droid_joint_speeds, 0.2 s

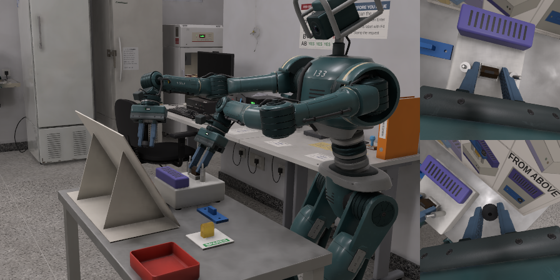R joints 82 20 -71 55 -91 78 -36, 641 -87 159, 16 40 -90, 93 -37 1, 26. L joints 81 15 -92 100 -130 93 102, 500 20 99, 51 14 -85, 28 -96 1, 38. Torso joints 424. Base. Camera 820 1393 503, -25 -94 -22, -97 25 1

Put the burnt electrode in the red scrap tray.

[0.00, 0.00, 0.00, 0.00, 0.00, 0.00, 0.00, 0.83, -0.01, 0.00, -0.01, -0.01, -0.01, -0.01, 0.00, 0.66, 0.000, 0.000, 0.000, 0.00]
